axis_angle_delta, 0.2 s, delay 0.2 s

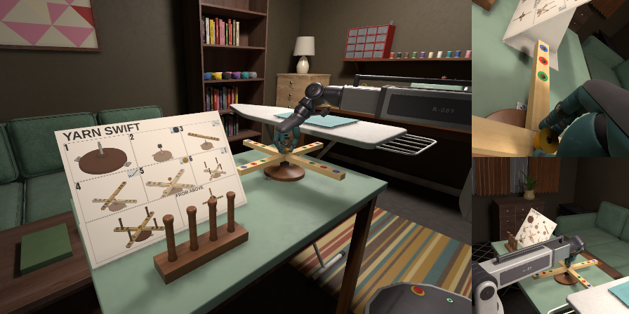R 638 233 99, 0 0 -100, 38 92 0, 22, tips 15 29 122, 24 65 123, 6 67 123, -8 31 77, -18 32 70. Base. Camera 68 926 400, 73 -58 -36, -62 -79 0

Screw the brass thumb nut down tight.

position: 0.0 0.0 -0.1; rotation: 0.00 0.00 -1.00 18.3; gripper: 0.6; thumb: 0.2 1.8 -0.6; index: -0.2 -1.1 -0.2; middle: 0.0 -1.0 -0.4; ring: 0.0 -0.2 -0.6; little: 0.2 -0.2 -0.7
base: 0.0 0.0 0.0
